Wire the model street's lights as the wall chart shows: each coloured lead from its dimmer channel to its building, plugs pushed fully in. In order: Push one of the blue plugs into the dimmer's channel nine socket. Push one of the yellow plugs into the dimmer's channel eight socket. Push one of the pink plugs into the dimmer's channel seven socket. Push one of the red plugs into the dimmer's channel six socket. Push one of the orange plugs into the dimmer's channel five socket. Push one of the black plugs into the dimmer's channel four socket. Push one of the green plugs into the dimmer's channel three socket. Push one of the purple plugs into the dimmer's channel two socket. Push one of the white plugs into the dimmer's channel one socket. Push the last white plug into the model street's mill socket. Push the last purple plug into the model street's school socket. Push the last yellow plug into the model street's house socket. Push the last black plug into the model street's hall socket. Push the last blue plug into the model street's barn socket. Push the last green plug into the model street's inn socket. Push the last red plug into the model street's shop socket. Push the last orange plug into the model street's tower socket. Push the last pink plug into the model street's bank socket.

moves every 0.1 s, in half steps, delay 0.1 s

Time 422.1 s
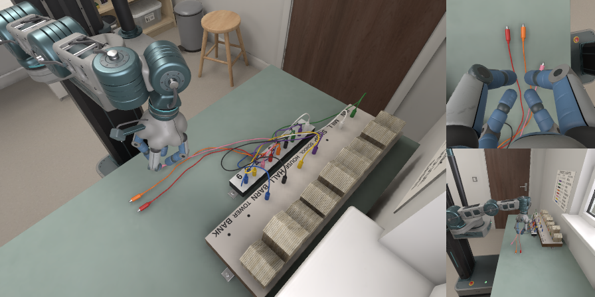C553 R462630348474596500514504599023t500479657i521500657m500521658r479500657e420570377

R549502540520504490500e511456509
R546504531516506488500e508452515
R543506521509506486500e506454519
R533506510502504487500e503458519
R521508497495502491500e506456522
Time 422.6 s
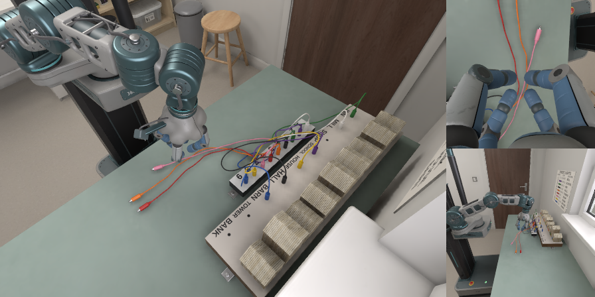C553 R474632356484598514518489598023t500479657i521500657m500521658r479500657e423557380

R505508485489500494500e502452523
R489506475483498496500e497456524
R474504467477496502500e500460524
R462498464476494506500e497464524
R454494463474494510500e499464520
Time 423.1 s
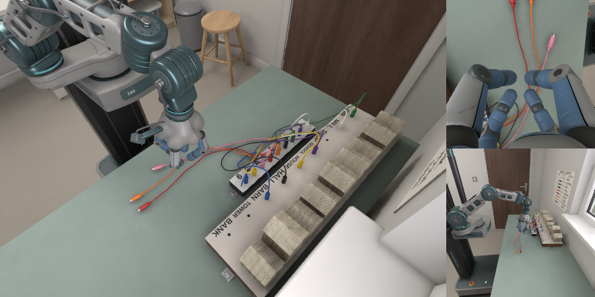C553 R470633348485599499515503599023t500479657i521500657m500521658r479500657e422546385

R447490464475494511500e496468517
R448486469478492514500
R453484475482492513500
R464486481485494511500
R475492487490498509500
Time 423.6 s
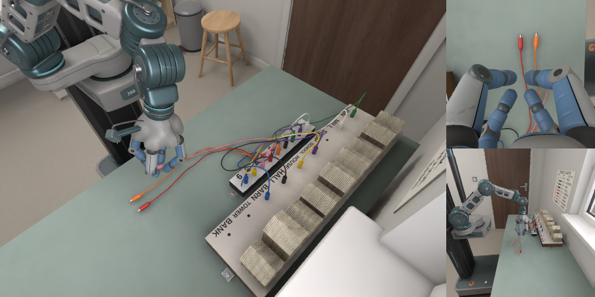C553 R457630340476595481508522597023t500479657i521500657m500521658r479500657e420539388

R489496494
hold
hold
hold
R496520498
R493540495
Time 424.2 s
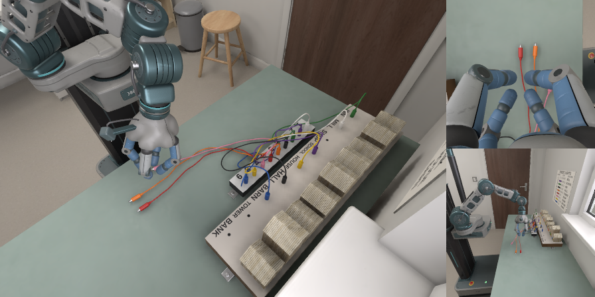C553 R456630339474594479507524597023t500479657i521500657m500521658r479500657e421540388

R491554492
R491556492
R492550494e503526495
R493538495
R496526496
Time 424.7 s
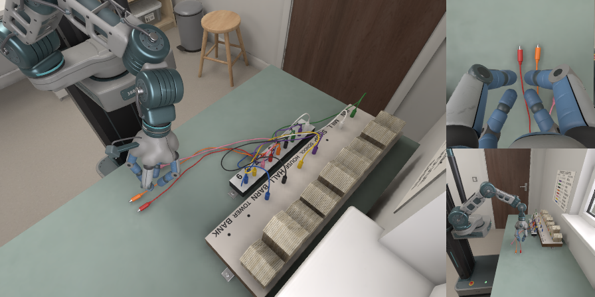C553 R453643337473594479507524597023t500479657i521500657m500521658r479500657e423546386

R497518497
R499510499
hold
R500500500
hold
R499502499
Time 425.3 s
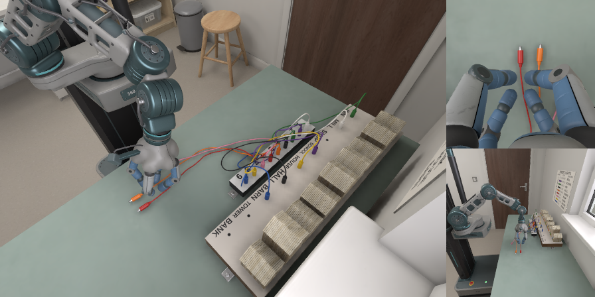C553 R453647337473594479507524597023t500479657i521500657m500521658r479500657e423547385

R491510492
R478520482
R468528473
R462534470
R466532474
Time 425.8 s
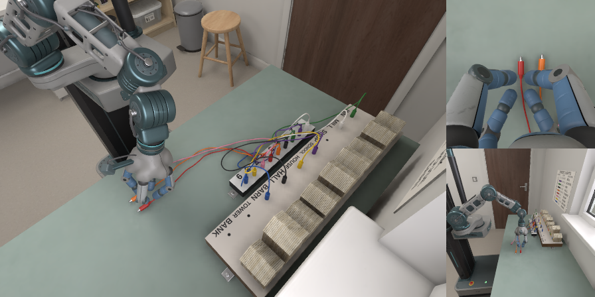C553 R446653331473594479507524597023t500479657i521500657m500521658r479500657e421549382

R476526482
R488522489e495516497
R493520495
R497514497
R499510499
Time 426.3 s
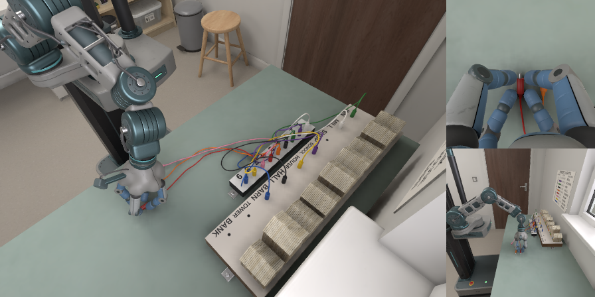C553 R443659329473594479507524597023t500479657i521500657m500521658r479500657e421552380

hold
R500502500
hold
Rt500505500i496500500m500495500r505500500
hold
